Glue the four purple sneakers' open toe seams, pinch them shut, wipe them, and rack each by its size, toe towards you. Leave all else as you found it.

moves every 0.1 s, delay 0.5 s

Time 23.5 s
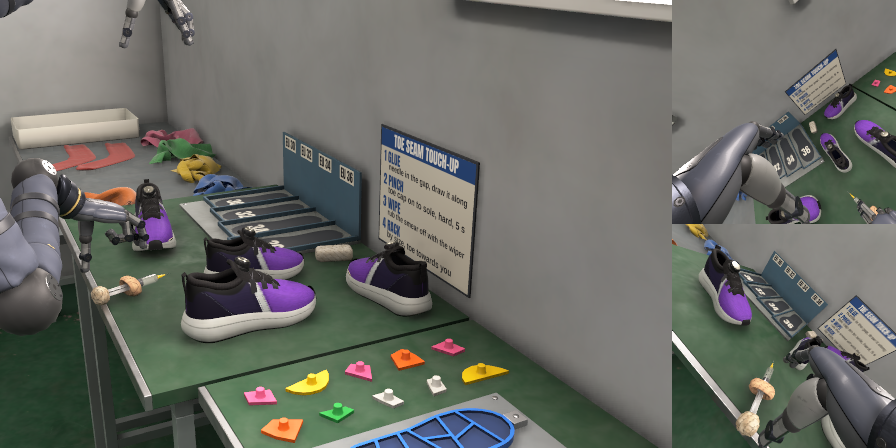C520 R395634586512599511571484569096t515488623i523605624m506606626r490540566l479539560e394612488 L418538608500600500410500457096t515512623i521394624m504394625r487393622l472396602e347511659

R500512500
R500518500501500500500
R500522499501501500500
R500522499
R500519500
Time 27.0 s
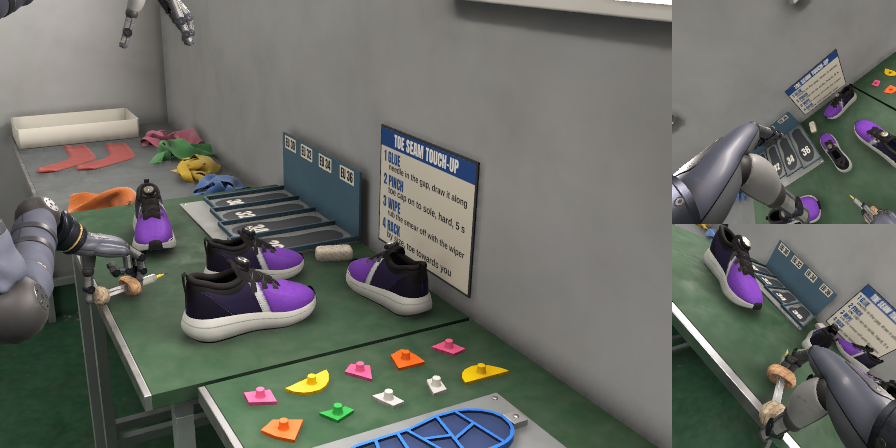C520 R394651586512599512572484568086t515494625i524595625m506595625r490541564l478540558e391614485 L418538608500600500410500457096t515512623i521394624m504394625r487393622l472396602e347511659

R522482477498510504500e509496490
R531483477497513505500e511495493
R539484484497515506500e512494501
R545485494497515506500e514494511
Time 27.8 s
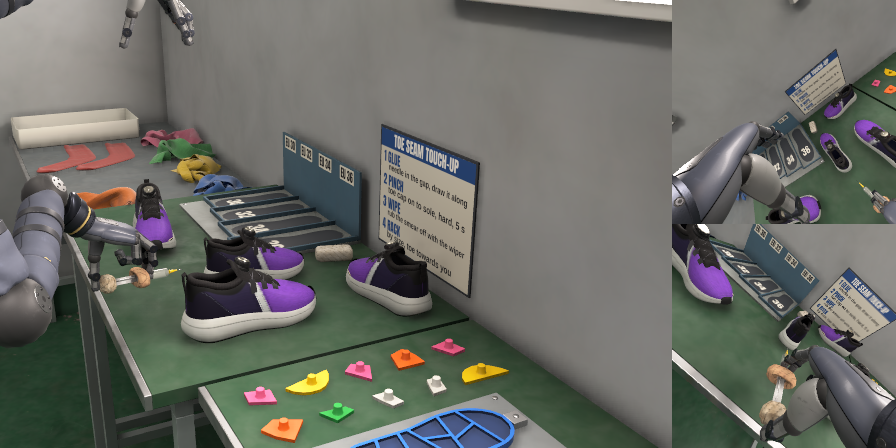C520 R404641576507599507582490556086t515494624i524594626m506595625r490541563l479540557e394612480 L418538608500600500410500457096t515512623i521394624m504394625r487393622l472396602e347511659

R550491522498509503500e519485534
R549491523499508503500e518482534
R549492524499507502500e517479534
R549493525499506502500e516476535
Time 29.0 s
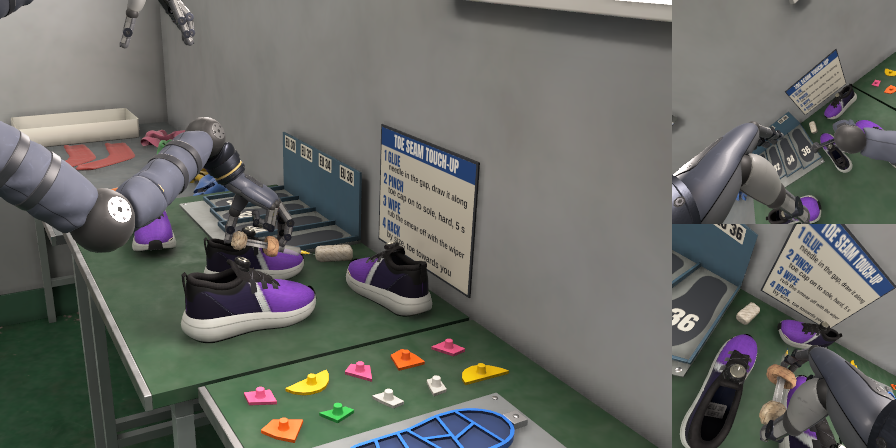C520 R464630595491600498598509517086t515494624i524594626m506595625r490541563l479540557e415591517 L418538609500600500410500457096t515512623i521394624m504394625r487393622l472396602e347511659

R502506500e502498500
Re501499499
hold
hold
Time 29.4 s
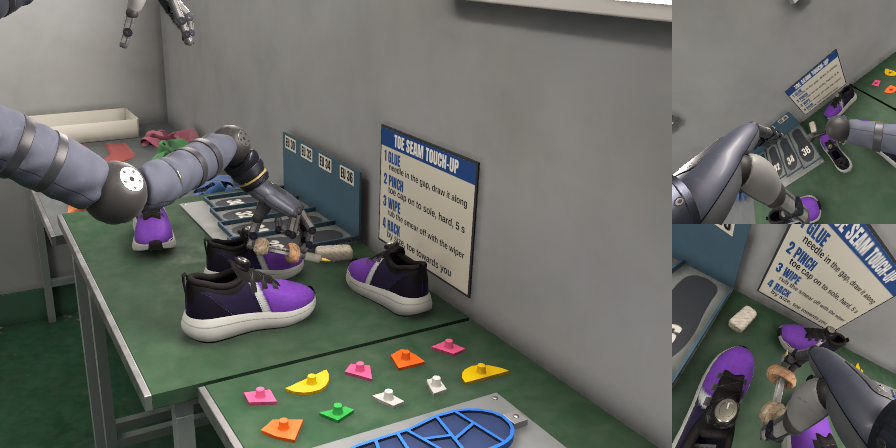C520 R473636599490600498598510514086t515494624i524594626m506595625r490541563l479540557e418584523 L418538609500600500410500457096t515512623i521394624m504394625r487393622l472396602e347511659

R503502501
R507503503e502492506
R510502504e503488509
R511501504e502487510
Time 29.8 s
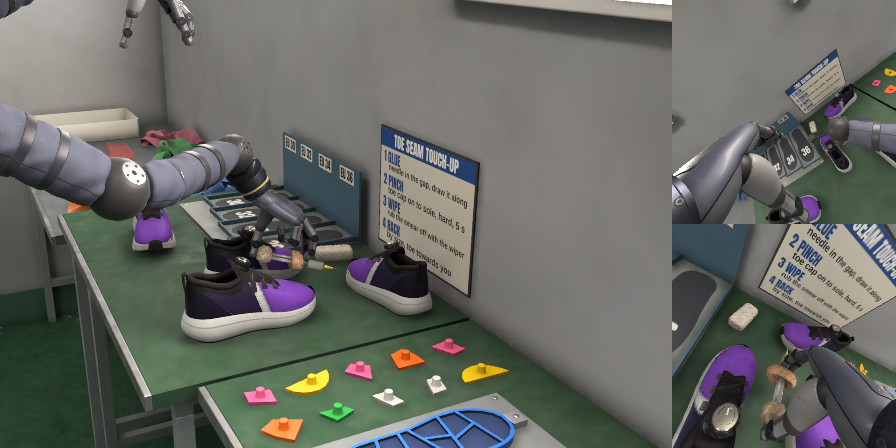C520 R474639599491600498599509514086t515494624i524594626m506595625r490541563l479540557e419583523 L418538609500600500410500457096t515512623i521394624m504394625r487393622l472396602e347511659

R509501503e501490509
R506500501e502493505
R504500499e503495501
R503500500e503495501
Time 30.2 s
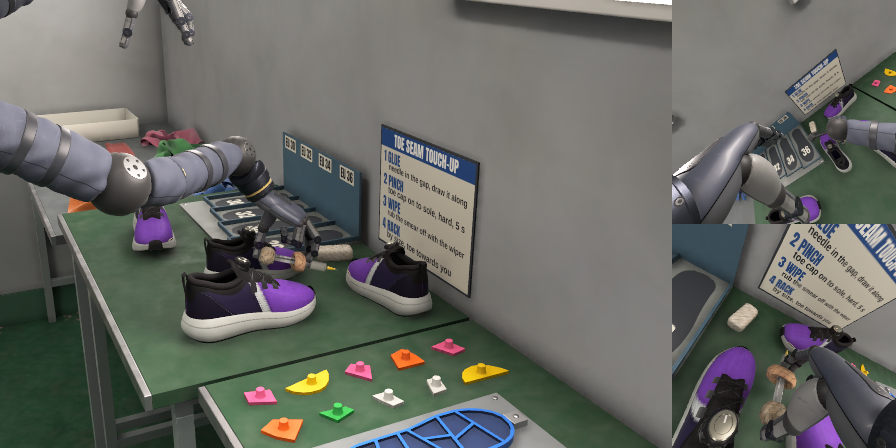C520 R475640600491600498599509514086t515494624i524594626m506595625r490541563l479540557e419581524 L418538608500600500410500457096t515512623i521394624m504394625r487393622l472396602e347511659

R502500500
hold
hold
R500499500t500504501m501498500r500500499
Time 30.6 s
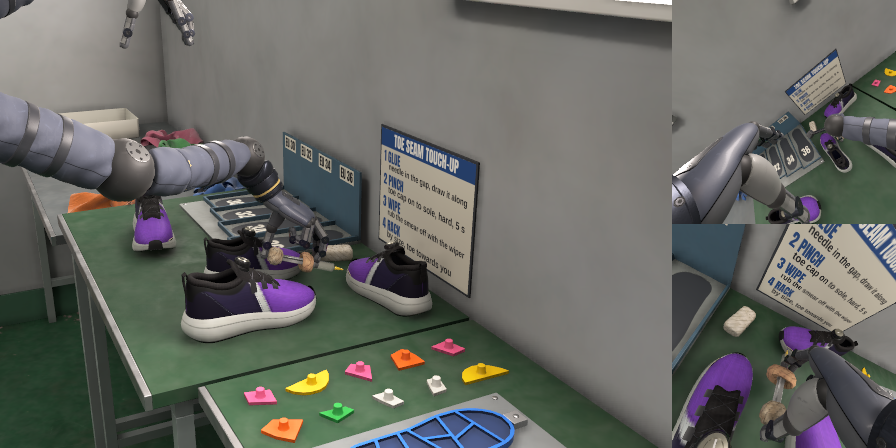C520 R479640601491600498599510514086t515494624i524594626m506595625r490541563l479540557e420577528 L418538609500600500410500457096t515512623i521394624m504394625r487393622l472396602e347511659

Rt500505501l500500499
R500499500
Ri499498500r500501499
hold
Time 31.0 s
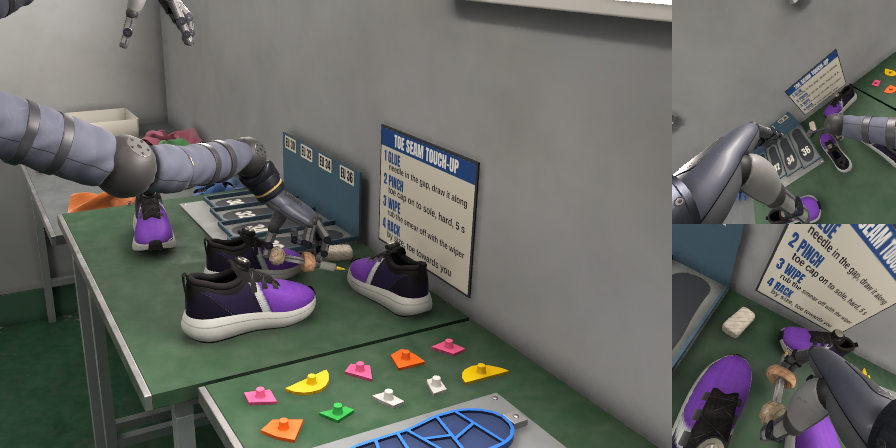C520 R480640601491600498599509514086t515494624i524594626m506595625r490541563l479540557e421576528 L418538609500600500410500457096t515512623i521394624m504394625r487393622l472396602e347511659

hold
Rm500497500r500500499l500500499e503496500
R501499500
hold
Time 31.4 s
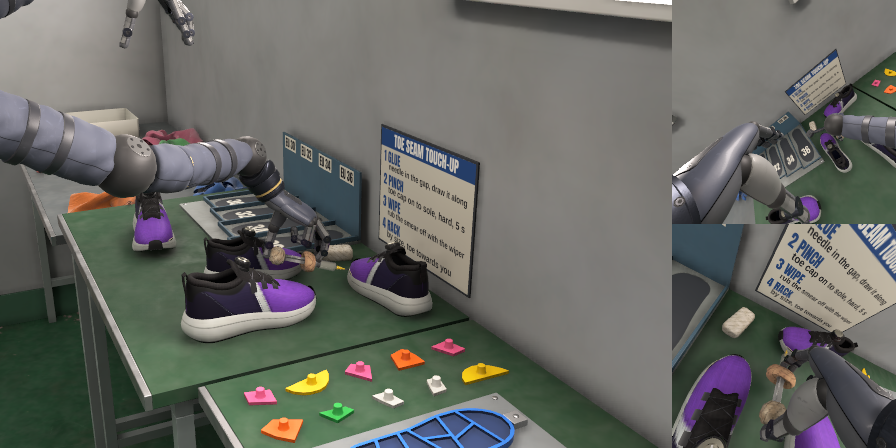C520 R480640601491600498599509514085t515494624i524594626m507595625r490540562l479540556e421575528 L418538609500600500410500457096t515512623i521394624m504394625r487393622l472396602e347511659

Rt501505501
hold
hold
Rt500506501i500497500m499497500
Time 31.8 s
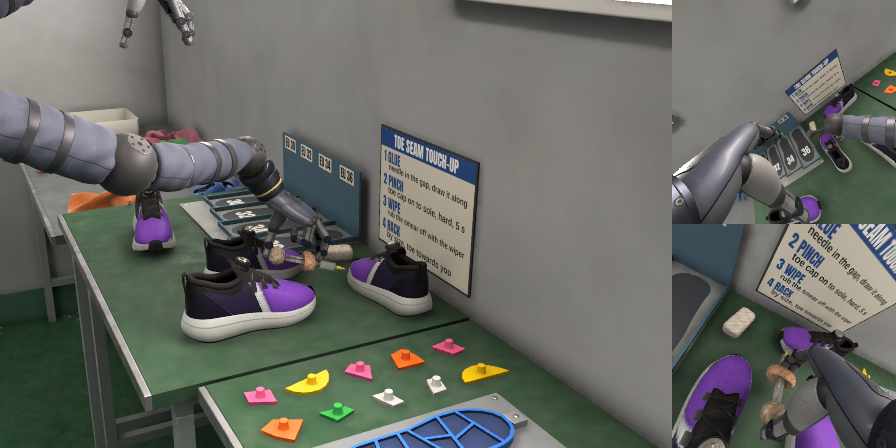C520 R480640601491600498599509514085t515494624i523594626m507595625r490541561l478540555e421575528 L418538609500600500410500457096t515512623i521394624m504394625r487393622l472396602e347511659

R500501500r500501499e502497500
Rl500501499e502496500
hold
hold
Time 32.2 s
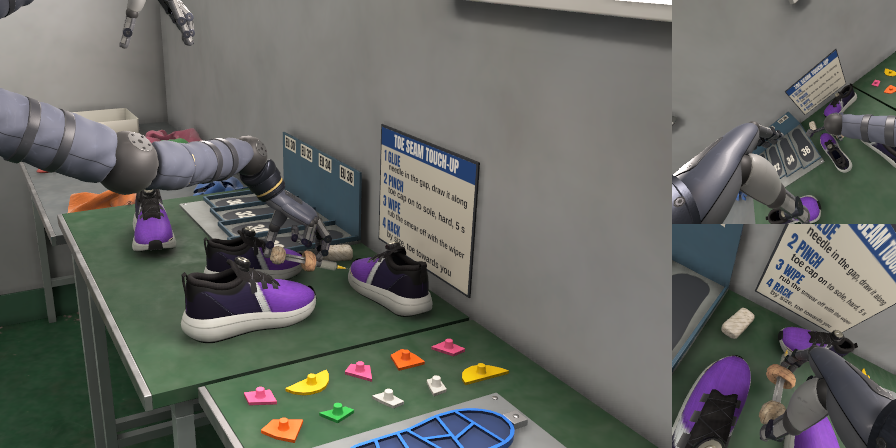C520 R480640601491600498599509514085t516494624i523594626m507594625r490541561l478540555e422574528 L418538609500600500410500457096t515512623i521394624m504394625r487393622l472396602e347511659

hold
R500499500t499506501
Rr500500499
hold
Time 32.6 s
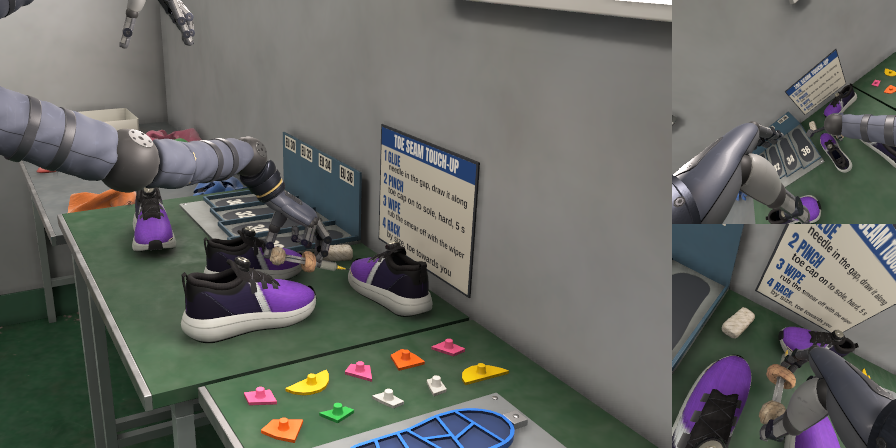C520 R480640601491600498599509514085t516494624i523594625m506594625r490542560l478540554e422573528 L418538609500600500410500457096t515512623i521394624m504394625r487393622l472396602e347511659

Rl501500499
hold
hold
Rt500507501e502496501
R501500500r499500499
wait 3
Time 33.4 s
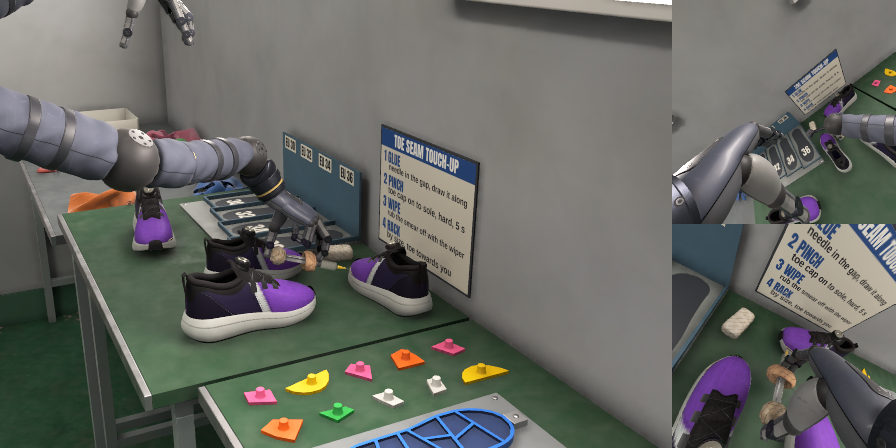C520 R480640601491600498599509514084t515495624i523594625m506594625r490542559l479541553e422573528 L418538609500600500410500457096t515512623i521394624m504394625r487393622l472396602e347511659

Rt500508502i500496501m500496500r500501499l500501499
R500500500e502497500
hold
Ri500496500r500500499
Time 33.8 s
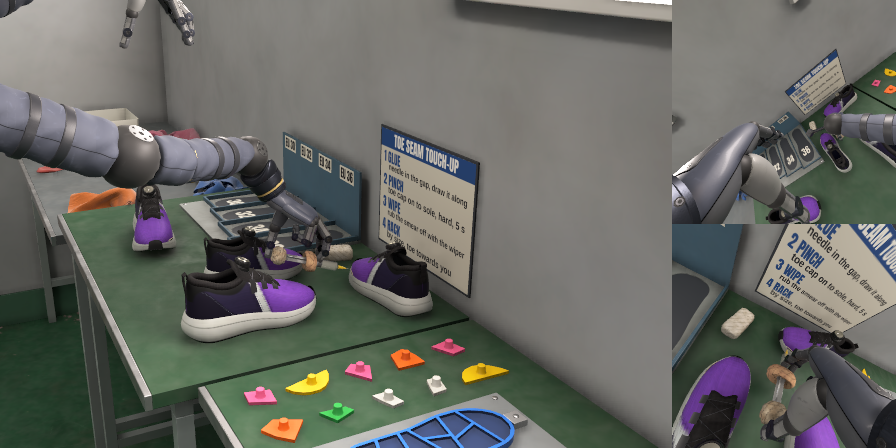C520 R480640601491600498599509514084t515495624i524594625m506594625r490542558l479541553e423572529 L418538609500600500410500457096t515512623i521394624m504394625r487393622l472396602e347511659

hold
hold
hold
hold
R500500499t501507501i500497500
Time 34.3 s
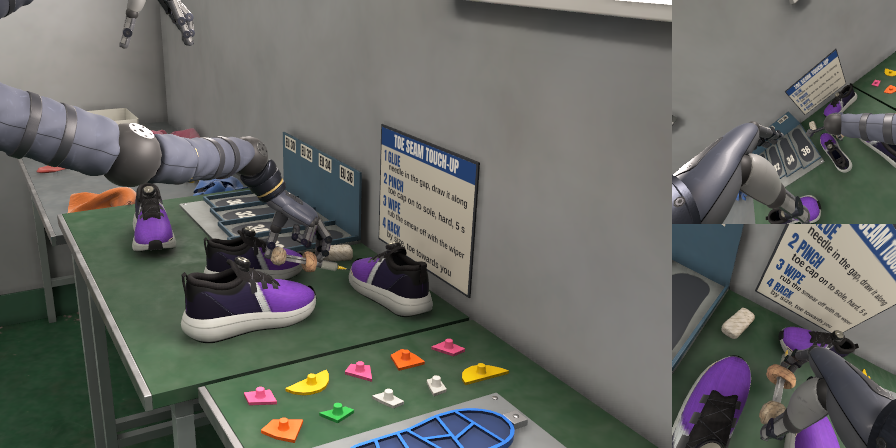C520 R480640601491600498599509514084t515495625i524594626m506594625r490543558l478542552e423571529 L418538609500600500410500457096t515512623i521394624m504394625r487393622l472396602e347511659

Rt501506501m500497500r500500501
Rl501499501
Rt500505501i500498501
Rr500500501
Rt500507501i500497500l500500501
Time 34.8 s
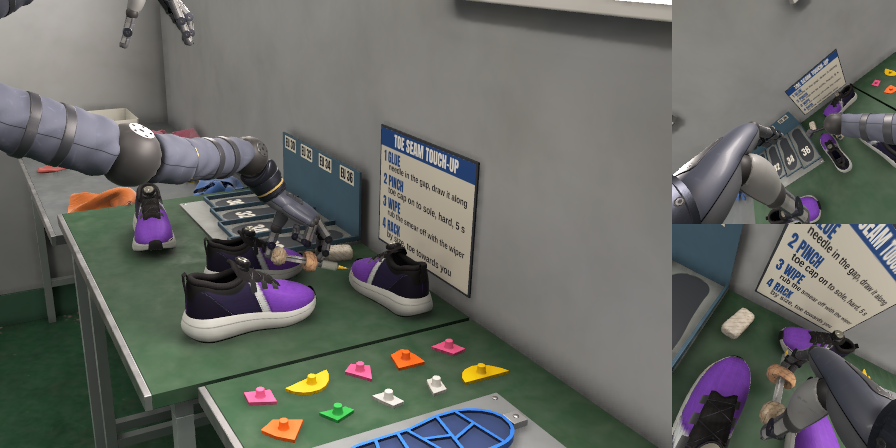C520 R480640601491600498599509514084t515495625i524594625m506594625r490542557l478542552e423571529 L418538609500600500410500457096t515512623i521394624m504394625r487393622l472396602e347511659

Rt500508501i500496500m500496500e503495500
R501500501t500509501r500500499l500501499
R501499500i500495500m500495500r500501498
Rl500501498
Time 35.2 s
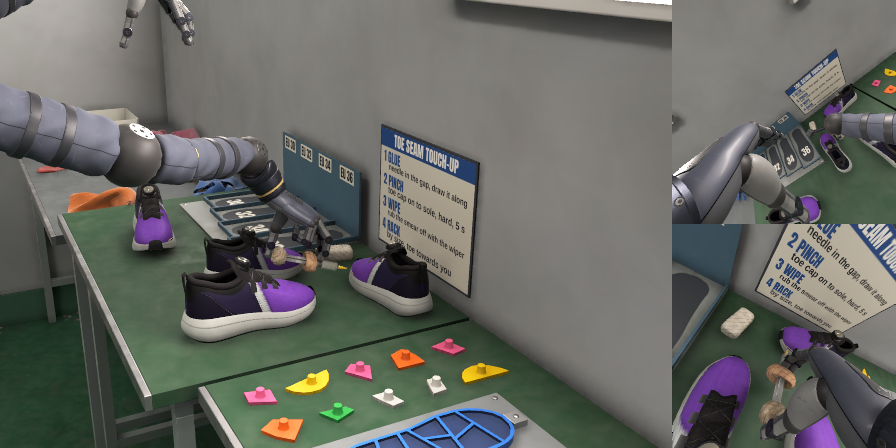C520 R480640601491600498599509514084t515495625i524594625m506594625r490542558l479541553e423571528 L418538609500600500410500457096t515512623i521394624m504394625r487393622l472396602e347511659

Ri499495501
hold
R500500500
R500500501t500510502r500500499
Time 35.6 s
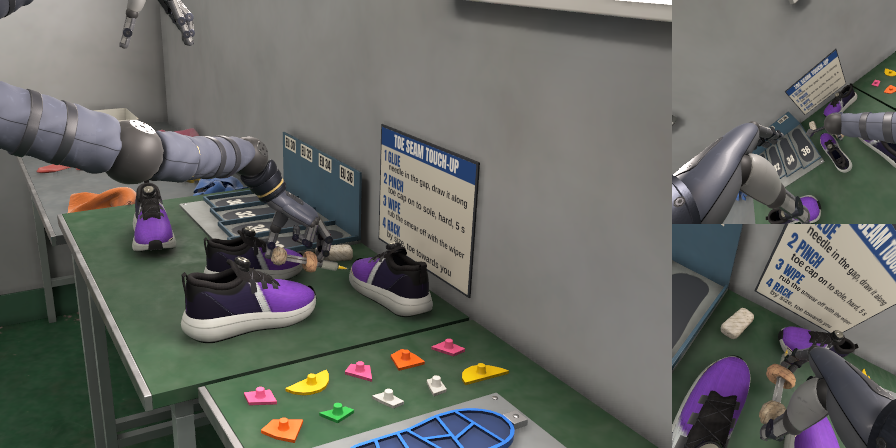C520 R481640601491600498599509514084t515495624i524594625m506594625r490542559l478541553e424570529 L418538609500600500410500457096t515512623i521394624m504394625r487393622l472396602e347511659

hold
Ri500495500
hold
hold
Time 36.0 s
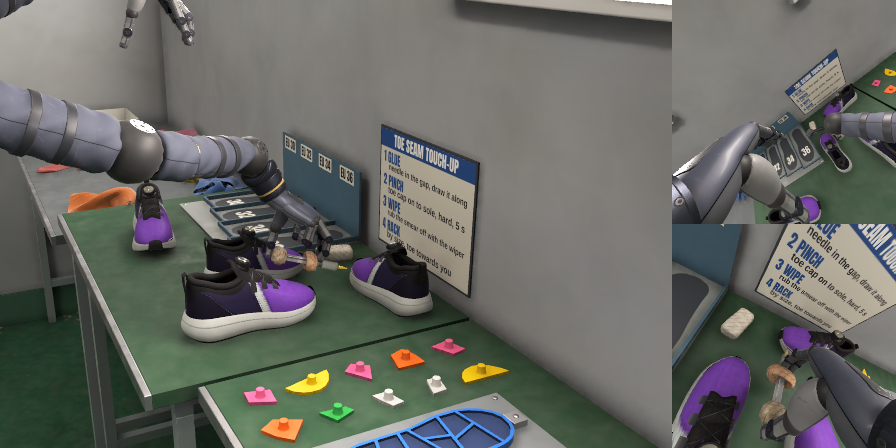C520 R481640601491600498599509514084t515495624i524593625m506594625r490543557l478542552e424570529 L418538609500600500410500457096t515512623i521394624m504394625r487393622l472396602e347511659

R501499500
Rt499508501i500496501
R501500500t499507501m500496500
Ri500497501r500500501
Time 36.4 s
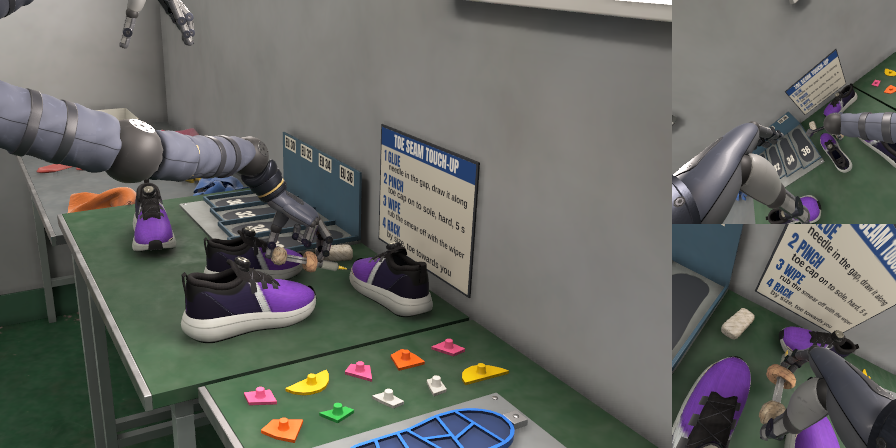C520 R481640601491600498599509514084t515495625i523593625m506594625r490543556l478542551e423570529 L418538609500600500410500457096t515512623i521394624m504394625r487393622l472396602e347511659

Rt500507501i500497500m501497500l501499501
Rr500499502
Rm500497500l501499501
Rt501506501l500500501
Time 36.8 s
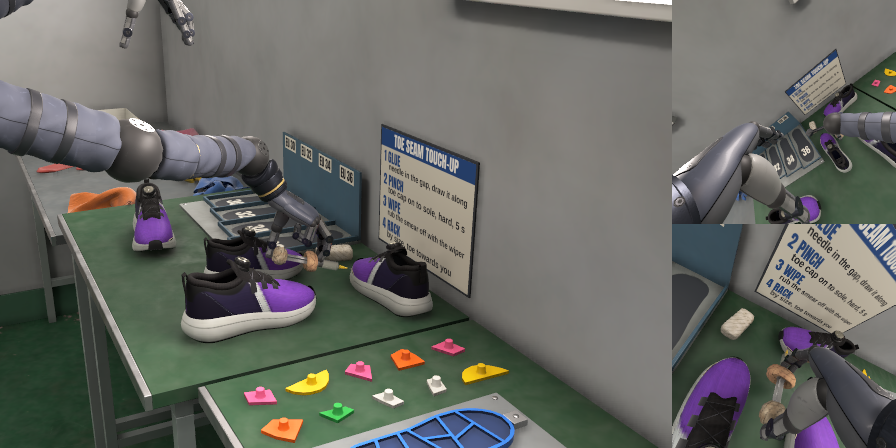C520 R481640602491600498599509514084t515495625i524593625m506594625r490543556l478542551e423570530 L418538609500600500410500457096t515512623i521394624m504394625r487393622l472396602e347511659

Rt501510502i499496501m500495500
R500499499t501512502i499495501r500501499l500501499
Rm500494500r500501498
Ri500494500
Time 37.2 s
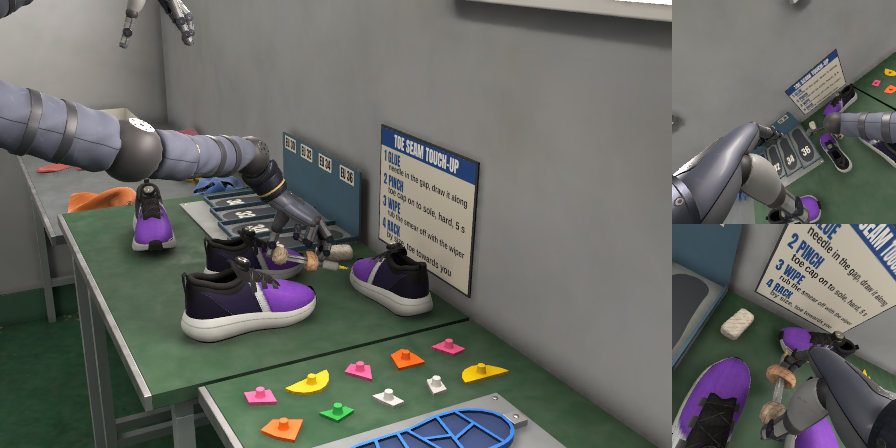C520 R481640601491600498599509514084t515495624i524593625m507594625r490543557l478541552e423570530 L418538609500600500410500457096t515512623i521394624m504394625r487393622l472396602e347511659

Rl500500499
hold
hold
R500500501t500513502
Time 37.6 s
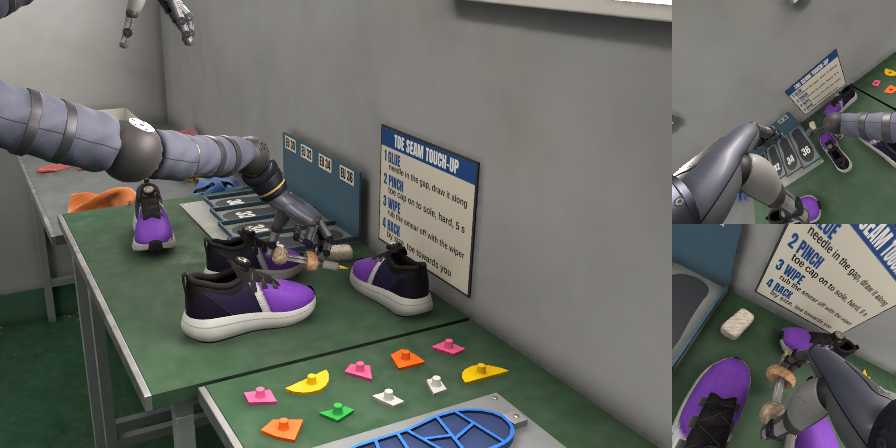C520 R481640601491600498599509514084t515495625i524593626m506594625r490542558l478541553e423570529 L418538609500600500410500457096t515512623i521394624m504394625r487393622l472396602e347511659

R501500501m500494500
hold
hold
hold
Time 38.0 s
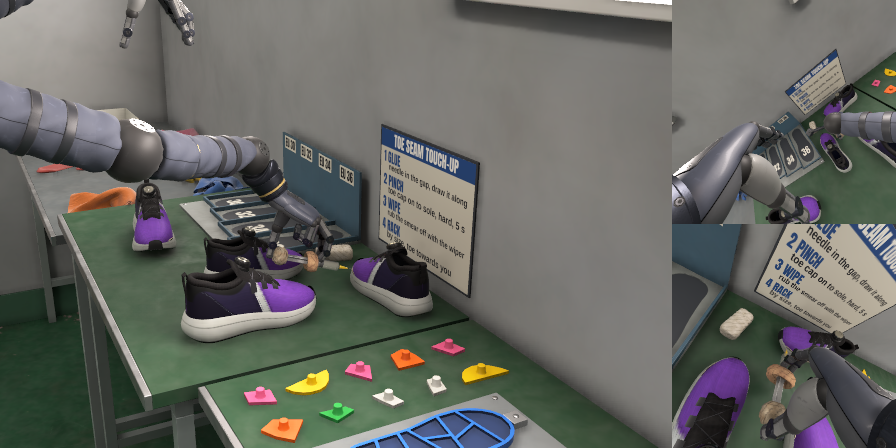C520 R481640601491600498599509514083t515495625i524593625m506594625r490543557l478542551e424570529 L418538609500600500410500457096t515512623i521394624m504394625r487393622l472396602e347511659

Rt501514502i499493501m500493500
hold
Rt501515502
hold
